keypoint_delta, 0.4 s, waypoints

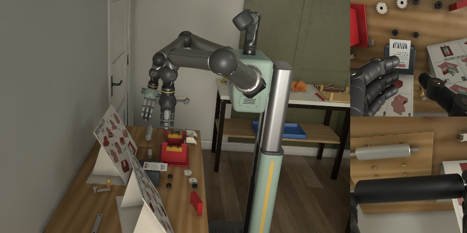R -123 714 1971, -18 98 0, -1 0 -100, 126, tips 0 -79 143, 23 78 145, 0 78 145, -23 83 143. L -4 602 1492, 1 100 1, -4 1 -100, 27, tips 0 23 145, 23 -21 147, 0 -21 147, -23 -22 147. Base. Camera 909, 2 35 94, 100 -6 0

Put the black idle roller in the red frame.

R560485430501500495502500504t500538509i500499500m500440506r500500499 L500500500500500505500500496t500499499i500500500m500500500r500500500 B500500500
